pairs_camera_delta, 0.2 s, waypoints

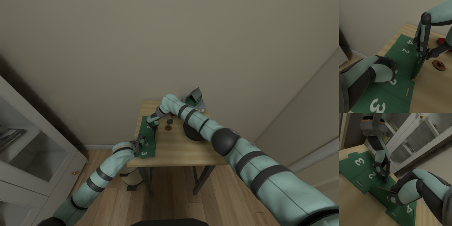R -94 89 648, 0 74 67, -100 -1 0, 0, tips 13 27 104, 18 37 103, 4 37 104. L -121 166 640, 68 24 69, 64 25 -73, 0, tips 28 -65 79, 24 -92 102, 4 -33 54. Base. Camera 572, 1 -74 -67

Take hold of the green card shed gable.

R: position x=-1 y=+1 z=+1 thumb thumb_x=+0 thumb_y=+15 thumb_z=-5 index index_x=-1 index_y=-8 index_z=-4 middle middle_x=+0 middle_y=-3 middle_z=-2 | L: position x=-1 y=+3 z=+2 rotation rx=-1.0 ry=+0.0 rz=-0.3 thumb thumb_x=+0 thumb_y=+0 thumb_z=+0 index index_x=-5 index_y=+1 index_z=+0 middle middle_x=+0 middle_y=+0 middle_z=+0 | base forward=+0 left=+0 turn_left=+0.0
